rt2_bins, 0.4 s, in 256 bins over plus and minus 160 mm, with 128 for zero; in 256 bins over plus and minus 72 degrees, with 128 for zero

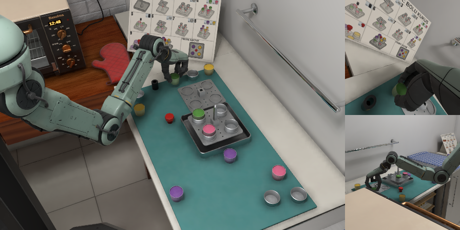R 490 523 867, 0 0 -100, 76 65 0, 33, tips 20 29 148, 31 80 150, 9 81 150, -13 49 73. Camera 385 -657 1866, 5 69 -72, 99 -13 -6

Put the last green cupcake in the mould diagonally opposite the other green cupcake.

0 172 82 151 128 128 128 218 128 128 128 128 128 128 128 128 128 128 129 125
